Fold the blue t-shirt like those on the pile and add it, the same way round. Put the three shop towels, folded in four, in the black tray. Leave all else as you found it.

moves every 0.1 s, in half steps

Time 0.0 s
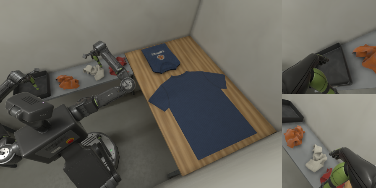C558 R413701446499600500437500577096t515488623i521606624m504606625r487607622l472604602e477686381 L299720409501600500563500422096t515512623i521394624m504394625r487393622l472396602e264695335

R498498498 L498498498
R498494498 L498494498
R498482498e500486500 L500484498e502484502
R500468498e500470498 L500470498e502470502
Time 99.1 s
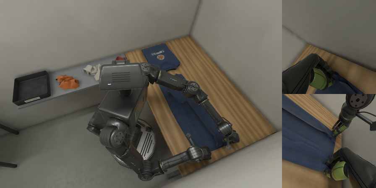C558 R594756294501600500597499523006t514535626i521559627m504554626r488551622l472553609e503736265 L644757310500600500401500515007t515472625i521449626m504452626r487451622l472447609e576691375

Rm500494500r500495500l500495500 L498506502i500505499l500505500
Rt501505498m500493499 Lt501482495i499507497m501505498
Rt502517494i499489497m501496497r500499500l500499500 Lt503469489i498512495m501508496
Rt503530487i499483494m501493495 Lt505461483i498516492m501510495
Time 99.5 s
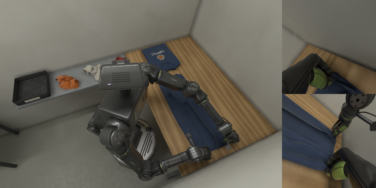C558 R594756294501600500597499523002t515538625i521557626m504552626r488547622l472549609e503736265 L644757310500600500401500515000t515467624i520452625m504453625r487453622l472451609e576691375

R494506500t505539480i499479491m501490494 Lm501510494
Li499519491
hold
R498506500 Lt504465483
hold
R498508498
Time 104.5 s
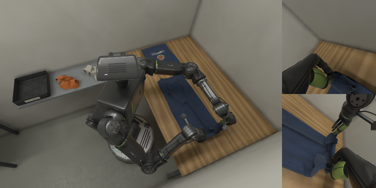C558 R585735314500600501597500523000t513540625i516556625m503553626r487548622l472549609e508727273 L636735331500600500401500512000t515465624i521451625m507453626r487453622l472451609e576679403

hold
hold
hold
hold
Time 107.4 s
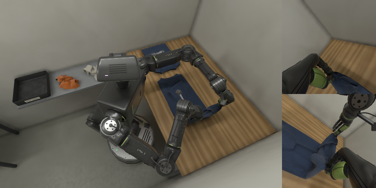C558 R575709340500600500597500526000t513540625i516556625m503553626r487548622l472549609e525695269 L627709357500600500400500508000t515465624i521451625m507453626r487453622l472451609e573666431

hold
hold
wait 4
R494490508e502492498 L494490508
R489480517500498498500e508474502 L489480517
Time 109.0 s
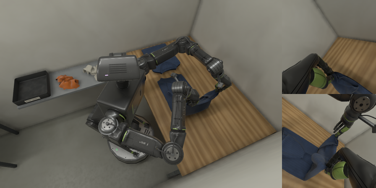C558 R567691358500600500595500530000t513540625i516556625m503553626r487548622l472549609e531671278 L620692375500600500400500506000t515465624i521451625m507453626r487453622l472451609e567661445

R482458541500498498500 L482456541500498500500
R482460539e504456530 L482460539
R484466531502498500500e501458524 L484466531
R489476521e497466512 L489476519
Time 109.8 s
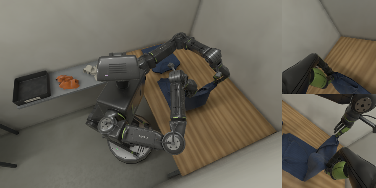C558 R564684367500600500595500531000t513540625i516556625m503553626r487548622l472549609e532658285 L617684384500600500400500505000t515465624i521451625m507453626r487453622l472451609e562659452

hold
L496498498500498500500
hold
L498498498
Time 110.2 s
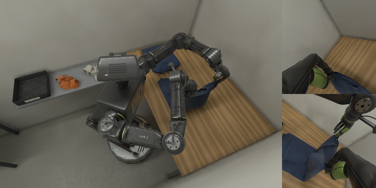C558 R564684367500600500595500531000t513540625i516556625m503553626r487548622l472549609e532658285 L617684384500600500400500504000t515465624i521451625m507453626r487453622l472451609e562659452

hold
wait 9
R496498496 L498496496 B500500501
R496498494 L498496492500502500500 B500500503
R499498490500502500500 L499496488 B499501505
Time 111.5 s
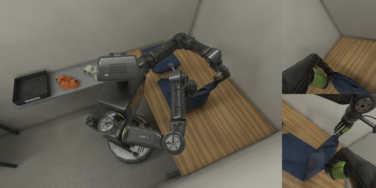C558 R564684367500600500595499532000t513540625i516556625m503553626r487548622l472549609e532658285 L617684384499600500400499505000t515465624i521451625m507453626r487453622l472451609e562659452

R499496490 L499498484500502500500 B499501506
R497496488500504500500 L499498482500504500500 B499501507
R497498484 L501496478 B499501509
R499498480500504498500 L502496474500504498500 B499501510
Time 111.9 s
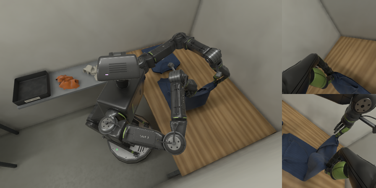C558 R564684367500600500595500532000t513540625i516556625m503553626r487548622l472549609e533658285 L617684384499600500400499505000t515465624i521451625m507453626r487453622l472451609e562658452

R499498480500506500500 L502498470500506498500 B499501512
R499498478500506500500 L502498468500506500500 B499501513
R499498476500506500500 L502496466500504500500 B499502514
R500498474500506500500 L502496462500506500500 B499502516
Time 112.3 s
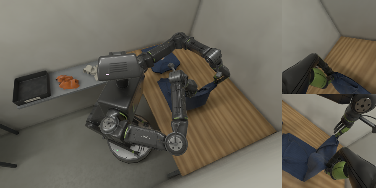C558 R564684366501600500595499531000t513540625i516556625m503553626r487548622l472549609e535659285 L617683384500600500400500505000t515465624i521451625m507453626r487453622l472451609e561658451

R500498474500506500500 L504498460500508500500 B498502517
R498498470500506500500 L504498458500508500500 B498502518
R498496468500508500500 L503496454500508498500e514490467 B498502519
R500496466500508500500 L503496452500508498500 B498502520
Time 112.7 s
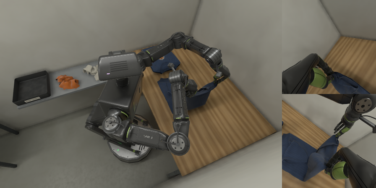C558 R564684367500600500595499532000t513540625i516556625m503553626r487548622l472549609e537659285 L617684384500600500400500505000t515465624i521451625m507453626r487453622l472451609e558656451

R500498466500508500500 L505498450500508500500 B498502520
R500498464500510500500 L505498446500508500500 B498502521
R500498464500510500500 L505498446500508498500 B498502523
R500498462500510500500 L505496444500508498500 B498503523
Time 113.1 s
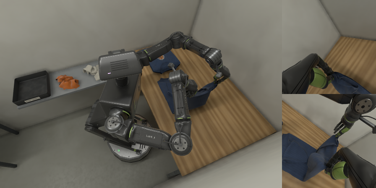C558 R564684367500600501595499531000t513540625i516556625m503553626r487548622l472549609e540660285 L617684384500600501400500505000t515465624i521451625m507453626r487453622l472451609e556656450

R500498462500508500500 L505496444500510500500 B498503523
R500498460500508500500 L505496444500510500500 B497503524
R500498460498510500500 L505498442500510500500e515494457 B497502525
R498496460498510500500 L506496440500510498500e515492455 B498502525
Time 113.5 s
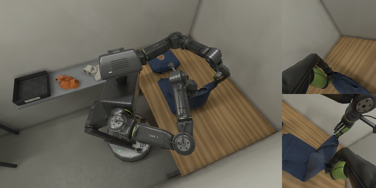C558 R564684367500600500595500532000t513540625i516556625m503553626r487548622l472549609e543661286 L617684384499600501400499505000t515465624i521451625m507453626r487453622l472451609e553655448

R499496458500510500500 L506496440500510498500e515494453 B498502525
R502498458500510500500 L508498440498510500500e515498453 B497503525
R500500460500510500500 L507498442498510500500 B497503524
R498498462500510500500 L505496444500510498500 B498503524
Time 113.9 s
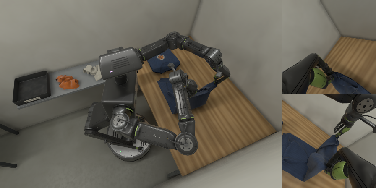C558 R564684367500600500595499532000t513540625i516556625m503553626r487548622l472549609e546661286 L617684384499600500400499505000t515465624i521451625m507453626r487453622l472451609e549654446

R500498462500510500500 L505498442500510498500 B498503524
R502498462500510500500 L505498442500510500500 B498502524
R502498462500510500500 L505498444500508500500 B497502524
R500498462500510500500e486496467 L505498444500508500500 B497502524
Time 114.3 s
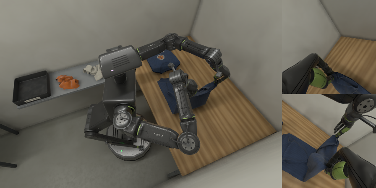C558 R564684367500600501595499532000t513540625i516556625m503553626r487548622l472549609e549662287 L617684384500600500400500505000t515465624i521451625m507453626r487453622l472451609e545654443

R498498464500508500500e486496469 L505498446500508498500 B498503523
R498496466500508500500e488502469 L505496450500510498500 B498503522
R502498468498508500500 L507498454500510500500 B498502521
R502498470498508500500 L505498454498508500500 B498502520
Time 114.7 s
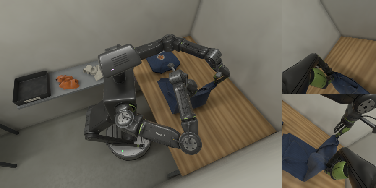C558 R564684367500600500595499532000t513540625i516556625m503553626r487548622l472549609e551662287 L617684384500600501400499505000t515465624i521451625m507453626r487453622l472451609e542654440

R500498470500508500500 L505496454498506498500 B498502519
R500498470500508500500 L504496458500506498500 B498502518
R500498474500508500500 L502496462500508500500 B498502517
R499498476500506500500 L502498464500506500500 B499502516
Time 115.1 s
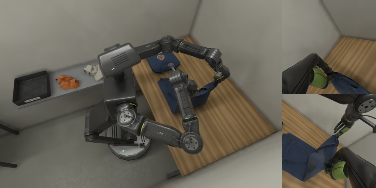C558 R564684366500600500595499532000t513540625i516556625m503553626r487548622l472549609e552663288 L617683384500600500400500504000t515465624i521451625m507453626r487453622l472451609e539654437

R499498480500506500500 L502498468500506500500e502494466 B499501515
R499498480500506500500 L504498470500506500500 B499501514
R499498482 L502496474 B499501512
R499498484498504500500 L499496478500504498500 B499502511
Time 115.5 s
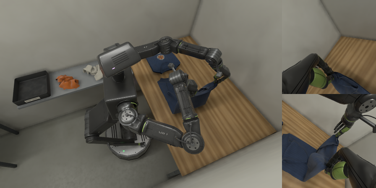C558 R564684366500600501595499532000t513540625i516556625m503553626r487548622l472549609e554663288 L617684384499600500400499504000t515465624i521451625m507453626r487453622l472451609e536653434

R499496488498504500500 L501496482500504498500 B499501510
R496496492500504500500 L501498486500504500500 B499501508
R498498492 L499498486 B499501506
R498498492500502500500 L499498488 B499501505
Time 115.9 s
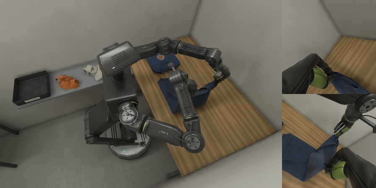C558 R564684367500600501595500532000t513540625i516556625m503553626r487548622l472549609e554664289 L617684384500600500400500504000t515465624i521451625m507453626r487453622l472451609e534653432

L498498494
R496498500 L498498498 B500500502
R498498500 L498498500500502500500
hold
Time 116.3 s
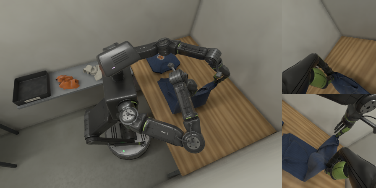C558 R564684367500600500595500532000t513540625i516556625m503553626r487548622l472549609e555664289 L617684384500600501400500504000t515465624i521451625m507453626r487453622l472451609e534654431

hold
hold
hold
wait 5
R493502512 L493502512
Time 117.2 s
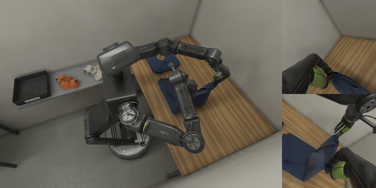C558 R564684367500600500595500532000t513540625i516556625m503553626r487548622l472549609e555664289 L617684384500600501400500505000t515465624i521451625m507453626r487453622l472451609e534654431

R489508521500498500500e503492510 L489508523500498500500
R486512533e503480516 L484514537
R484516541e505474524 L481516543498498500500
R481520547500498500500e506474530 L479520547498496500500
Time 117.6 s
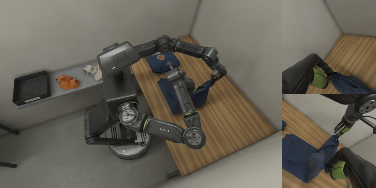C558 R562687373500600500594500533000t513540625i516556625m503553626r487548622l472549609e556660293 L615687391500600500400500503000t515465624i521451625m507453626r487453622l472451609e533655441

R481522549500496500500e510486539 L477524549500496500500
R481526549500496500500 L477526549500496500500
R481528547 L479526549
R481528547498498498500 L479528549498496500500
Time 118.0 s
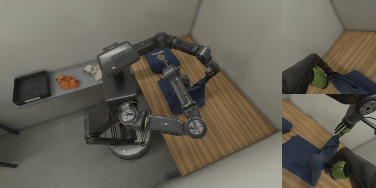C558 R558692383500600500594500535000t513540625i516556625m503553626r487548622l472549609e558659302 L610692401500600500400500501000t515465624i521451625m507453626r487453622l472451609e531659454

R479530547498496498500 L479530549498496500500
R479532547498496500500 L479532547498496502500
R481532545496496500500 L479534545496498502500
R483534543496496498500 L481534545496498500500e479516545
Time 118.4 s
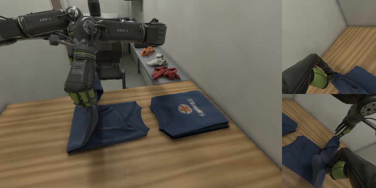C538 R440576385498600500529500404000t513540625i516556625m503553626r487548622l472549609e361537387 L453576331498600500508500600000t515465624i521451625m507453626r487453622l472451609e514540405

R545536512498496502500 L547534514500498504500e547518518
R543536512498496502500 L545534514500498504500
R543538514498496504500 L543538514502498504500
R541542514498496504500 L541542514502498504500
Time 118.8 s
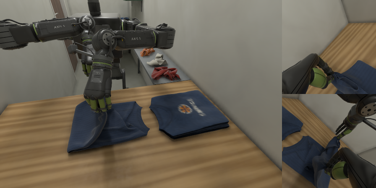C538 R448584387495600499531500405000t513540625i516556625m503553626r487548622l472549609e372540385 L461583334495600500507500600000t515465624i521451625m507453626r487453622l472451609e524545409

R539540512498496504500 L541540512500498504500
R536538510498496502500 L537538512500498504500
R532534511498496502500 L531536513500498502500
R524528509e528510501 L524528509500498502500
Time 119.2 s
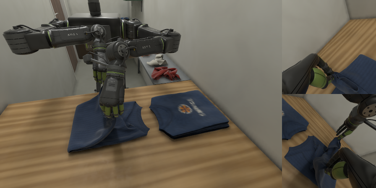C538 R458593390492600497534500406000t513540625i516556625m503553626r487548622l472549609e382544384 L471593336492600500505500600000t515465624i521451625m507453626r487453622l472451609e531550414

R516520507500498500500e518504501 L516520507500498502500
R506510504 L508510506
hold
R498498502500500500500
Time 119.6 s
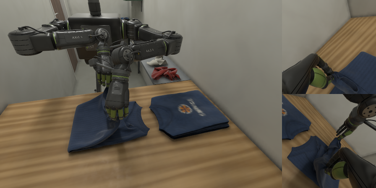C538 R460597390492600497535500406000t513540625i516556625m503553626r487548622l472549609e384545385 L473596337491600500504500600000t515465624i521451625m507453626r487453622l472451609e534552416

hold
hold
hold
L498496500
L496496500
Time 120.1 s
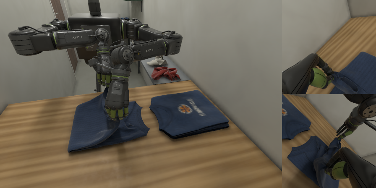C538 R460597391492600497535500406000t513540625i516556625m503553626r487548622l472549609e384545385 L473596337491600500504500600000t515465624i521451625m507453626r487453622l472451609e534552415

hold
hold
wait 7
R502506502 L504506504
R510514504498498502500 L510514506
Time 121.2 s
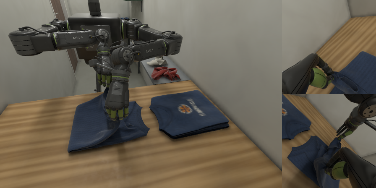C538 R461598391491600497535500406000t513540625i516556625m503553626r487548622l472549609e385545385 L474598337491600501504500600000t515465624i521451625m507453626r487453622l472451609e534552416

R516520505 L518522507500498502500
R522524507 L524524507e519506515
R524530507500498502500 L528530509500498504500
R526534509498496502500 L528532511
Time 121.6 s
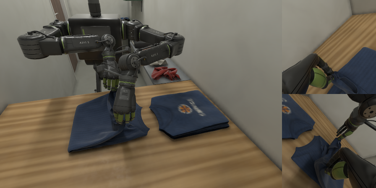C538 R466604392489599496537500407000t514540625i516556625m503553626r487548622l472549609e390549385 L479604339489599501503500600000t515465624i521451625m507453626r487453622l472451609e537554419

R528534509498496502500e532530505 L529534513500498502500
R528534509498496502500e532544507 L529536513500498502500e510506510
R528536509498498502500e530542509 L528534511500498504500e519520521
R528536509498498502500e530542511 L530536511500498504500
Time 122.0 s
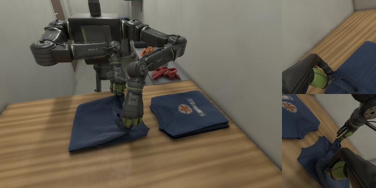C538 R472611393488599495539500408000t514540625i516556625m503553626r487548622l472549609e397556387 L485611340487599501501500600000t515465624i521451625m507453626r487453622l472451609e542558423

R530534509498496504500e529546513 L532534511498498504500
R528536509498496504500e529556517 L530534511498498504500
R530534509498498504500e533552521 L530532511500498506500
R530534509496498504500e533548523 L528532511500498506500
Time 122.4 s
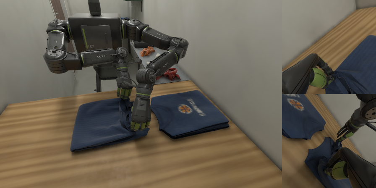C538 R479619394485599493541500409000t514540625i516556625m503553626r487548622l472549609e404567391 L492619342483599500500500600000t515465624i521451625m507453626r487453622l472451609e546562428

R528532509496496504500e531546525 L528530511500498506500
R524528509498496504500e527544525 L524526511
R520522507498498502500e521534521 L520520507500498504500
R514516505498500502500e515524515 L514516507
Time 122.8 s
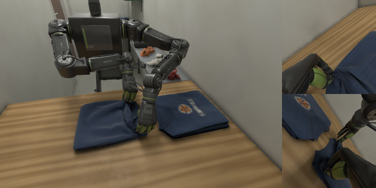C538 R484625396482598491543500410000t514540625i516556625m503553626r487548622l472549609e410576395 L498625344480598500499500600000t515465624i521451625m507453626r487453622l472451609e548564432

R506508504
hold
hold
hold
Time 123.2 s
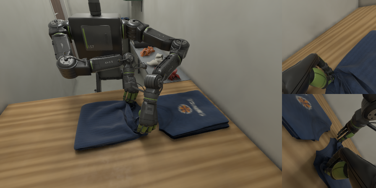C538 R485626396481598491543500410000t514540625i516556625m503553626r487548622l472549609e411577397 L499626344479598500499500600000t515465624i521451625m507453626r487453622l472451609e549565433

hold
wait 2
R504498504498500502500 L504500502500500504500
R508500506498498504500 L512502503498502508500
R512502507498498506500 L516504505498500510500
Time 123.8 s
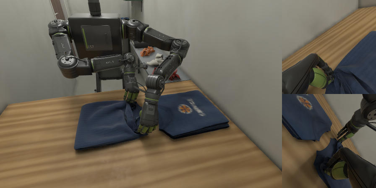C538 R486627396480597490543500410000t514540625i516556625m503553626r487548622l472549609e412577397 L500626345476597500499500600000t515465624i521451625m507453626r487453622l472451609e549565434

R512502507498500504500e521514517 L516504505500500510500
R510500508496500504500e519520519 L514504503500500508500
R508500508496500504500e519514517 L512502503500500508500
R504500504
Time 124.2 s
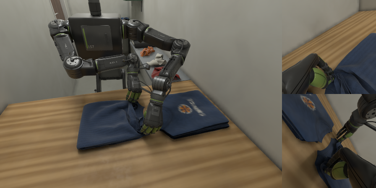C538 R489627398476596488543500410000t514540625i516556625m503553626r487548622l472549609e416580401 L503628345470595500499500600000t515465624i521451625m507453626r487453622l472451609e551566437

L502500502
hold
hold
R498498502
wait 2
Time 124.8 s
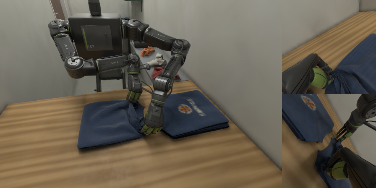C538 R489627398476596488544499410000t514540625i516556625m503553626r487548622l472549609e417580401 L503628345469595500499500600000t515465624i521451625m507453626r487453622l472451609e551566437

L498496502
hold
Rt504526487i503486494m501495496r499505500l499505500 Lt503474489i498511495m498505496r500495500l499495501
R500498502t502504497i504500499m501508499r499514501l499514501 Lt501495497i499493499m497490499r499487501l498486501
Rt501485499i504513500m501517500r499522500l500521500 L500496502498500500500t500511500i500482501m498481500r499480500l500480500
Rt500481500i503515500m501516500r500518500l501515500 Lt501516501i501480500m498477501r500485500l501480499
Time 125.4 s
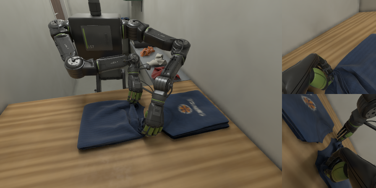C538 R490627398476596488544499410016t515533624i520564625m504565625r486565622l471567610e417580401 L504628345469595499499501600015t515468623i521439626m504438625r486437622l471434610e551566437

Rt500481500i502514500m500511500r501511499 Li501484500m499486500r502492499l502489499
R500498502500500502500t500492500i500505500m500504500l501505499 L498496504t500506501i500493500r501494499l501495499
Rt500499500r501501500 Li500499500
hold
